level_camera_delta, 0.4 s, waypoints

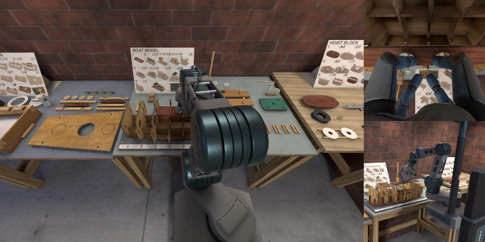R 24 512 518, -2 88 47, -71 -35 61, 35, tips 0 -34 157, 35 0 158, 0 20 152, -19 0 152. Base. Head 0 52. Camera 665, 0 78 62, 100 0 0

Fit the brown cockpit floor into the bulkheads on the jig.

R481547497489501486485t500511496i482500493m500500499r500500500 B500500500
